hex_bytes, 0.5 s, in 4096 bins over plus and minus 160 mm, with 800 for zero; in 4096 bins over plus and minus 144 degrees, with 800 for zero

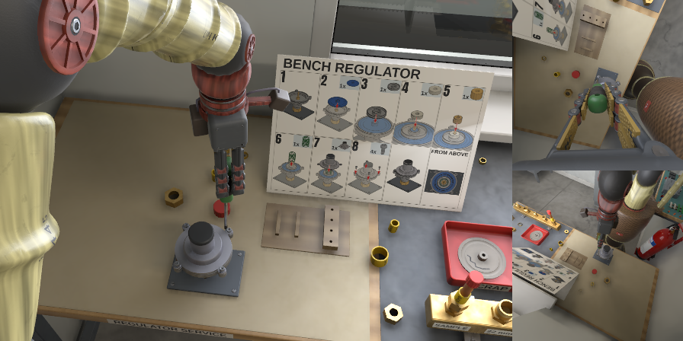R -43 693 527, 0 100 1, 22 1 -97, 30. Camera 950, 0 79 61, 100 -1 0

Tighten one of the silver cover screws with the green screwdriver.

80B83580D7FE804B7ED6A
